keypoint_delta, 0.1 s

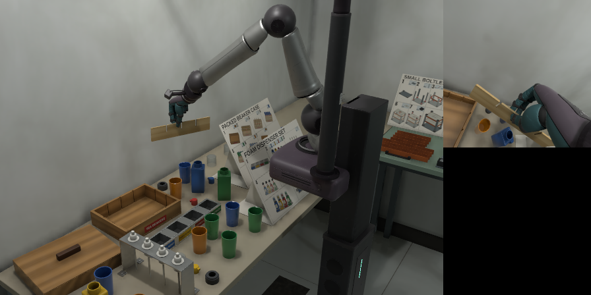R -171 678 1638, -7 99 8, -57 -10 82, 0, tips 15 40 124, 24 54 125, 6 54 125, -10 42 56, -22 42 51. Base. Camera 1026, 0 43 90, 100 0 0

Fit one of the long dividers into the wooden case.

R445520464498500498495500496t502517494i498491496m499491496r500500500l501499501 B500500500
